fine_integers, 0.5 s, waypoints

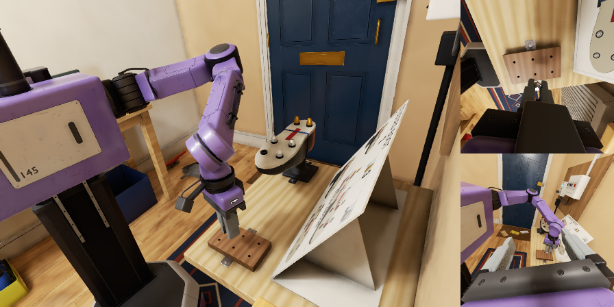R 364 -90 1174, -6 99 -15, 90 12 41, 94. L 491 204 861, 6 -1 -100, 98 -18 6, 14. Camera 827 -36 1293, -67 55 -50, 69 71 -14
36426,-9029,117366,-10074,-16711,-13786,9400,49107,20446,86123,23772,19864,599,1380

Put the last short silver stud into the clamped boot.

36403,-8987,117352,-10081,-16715,-13786,9400,49430,21220,93543,9720,26291,1298,947
